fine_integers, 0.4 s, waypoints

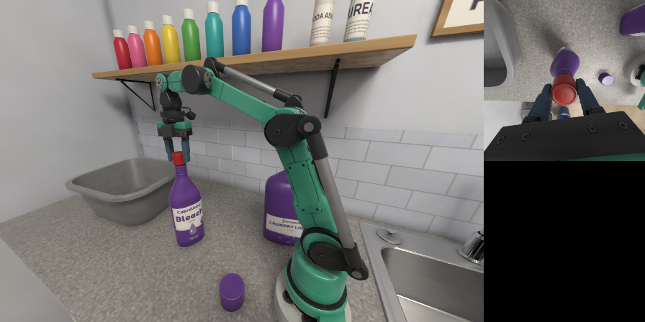R 366 -44 283, 0 0 -100, -97 -23 0, 35. Camera 39 256 427, 40 -85 -35, -91 -42 0
36578,-4398,28293,-24592,19542,38,3453

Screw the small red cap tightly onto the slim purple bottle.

36561,-4340,27361,-24592,19549,31,2457
